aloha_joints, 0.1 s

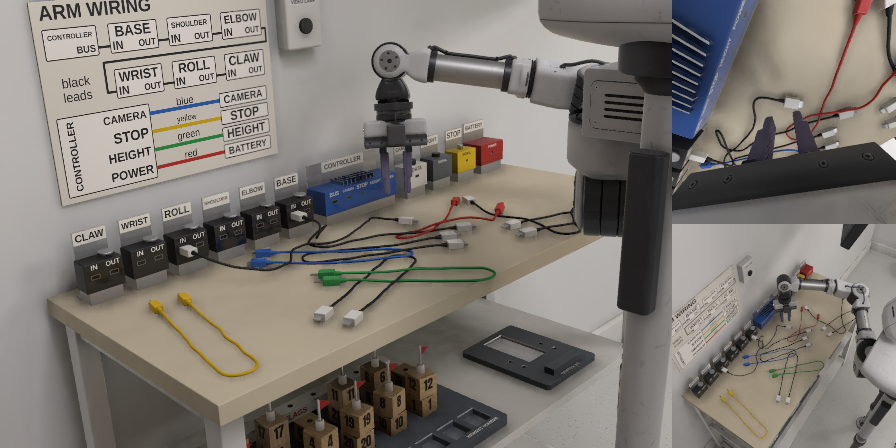R joints 61 100 -79 97 111 -101 -99, 716 -81 71, -12 11 -99, -67 -74 0, 26. Torso joints 437. Base. Camera -255 920 460, 72 -63 -31, -67 -74 -6
[1.068, 1.751, -1.386, 1.689, 1.935, -1.759, -1.726, 0.23, 0.437, 0.000, 0.000, 0.000]

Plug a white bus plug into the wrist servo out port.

[1.056, 1.791, -1.429, 1.680, 1.958, -1.762, -2.047, 0.23, 0.438, 0.000, 0.000, 0.000]
